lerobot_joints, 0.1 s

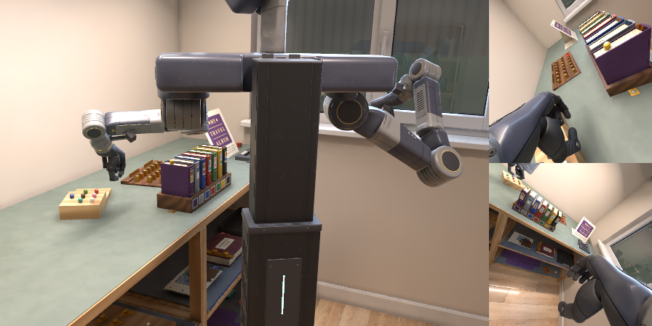R joints 99 63 -42 107 99 -105 -37, 323 -415 290, 14 0 -99, 78 62 11, 50, tips 15 14 124, 21 79 125, 4 79 125, -13 80 122, -27 82 109. L joints -3 74 94 102 -38 -104 -110, 409 424 116, 1 -1 -100, -97 25 -1, 9, tips 18 -30 107, 18 -64 108, 7 -44 74, -10 -41 65, -22 -39 59. Torso joints 632. Base. Camera -1059 224 590, 95 -14 -28, -14 -99 2
{"right_j1.pos": 99.0, "right_j2.pos": 62.8, "right_j3.pos": -42.3, "right_j4.pos": 106.6, "right_j5.pos": 99.1, "right_j6.pos": -104.5, "right_j7.pos": -37.0, "right_grip.pos": 52, "right_thumb_x.pos": 14.5, "right_thumb_y.pos": 14.4, "right_thumb_z.pos": 124.0, "right_index_x.pos": 20.9, "right_index_y.pos": 78.9, "right_index_z.pos": 125.3, "right_middle_x.pos": 4.3, "right_middle_y.pos": 79.5, "right_middle_z.pos": 125.0, "right_ring_x.pos": -12.7, "right_ring_y.pos": 80.3, "right_ring_z.pos": 121.5, "right_little_x.pos": -27.2, "right_little_y.pos": 82.0, "right_little_z.pos": 109.2, "left_j1.pos": -2.8, "left_j2.pos": 74.1, "left_j3.pos": 94.3, "left_j4.pos": 101.8, "left_j5.pos": -38.4, "left_j6.pos": -103.8, "left_j7.pos": -109.7, "left_grip.pos": 10, "left_thumb_x.pos": 17.8, "left_thumb_y.pos": -29.7, "left_thumb_z.pos": 106.6, "left_index_x.pos": 17.9, "left_index_y.pos": -64.2, "left_index_z.pos": 108.1, "left_middle_x.pos": 6.6, "left_middle_y.pos": -43.6, "left_middle_z.pos": 73.7, "left_ring_x.pos": -9.9, "left_ring_y.pos": -40.9, "left_ring_z.pos": 64.6, "left_little_x.pos": -21.7, "left_little_y.pos": -39.5, "left_little_z.pos": 58.9, "t1.pos": 631.6, "forward.pos": 0.0, "left.pos": 0.0, "turn_left.pos": 0.0}

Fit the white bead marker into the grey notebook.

{"right_j1.pos": 99.0, "right_j2.pos": 62.8, "right_j3.pos": -42.3, "right_j4.pos": 106.6, "right_j5.pos": 99.1, "right_j6.pos": -104.5, "right_j7.pos": -36.9, "right_grip.pos": 52, "right_thumb_x.pos": 14.7, "right_thumb_y.pos": 14.1, "right_thumb_z.pos": 124.0, "right_index_x.pos": 20.8, "right_index_y.pos": 79.6, "right_index_z.pos": 125.0, "right_middle_x.pos": 4.3, "right_middle_y.pos": 79.4, "right_middle_z.pos": 124.8, "right_ring_x.pos": -12.8, "right_ring_y.pos": 80.2, "right_ring_z.pos": 121.5, "right_little_x.pos": -27.3, "right_little_y.pos": 82.4, "right_little_z.pos": 108.8, "left_j1.pos": 8.4, "left_j2.pos": 72.5, "left_j3.pos": 91.7, "left_j4.pos": 90.6, "left_j5.pos": -39.8, "left_j6.pos": -108.1, "left_j7.pos": -117.8, "left_grip.pos": 10, "left_thumb_x.pos": 17.8, "left_thumb_y.pos": -29.1, "left_thumb_z.pos": 106.8, "left_index_x.pos": 17.8, "left_index_y.pos": -64.2, "left_index_z.pos": 108.0, "left_middle_x.pos": 6.6, "left_middle_y.pos": -43.3, "left_middle_z.pos": 73.7, "left_ring_x.pos": -10.0, "left_ring_y.pos": -41.0, "left_ring_z.pos": 64.8, "left_little_x.pos": -20.7, "left_little_y.pos": -39.5, "left_little_z.pos": 59.6, "t1.pos": 631.6, "forward.pos": 0.1, "left.pos": 0.1, "turn_left.pos": 0.0}
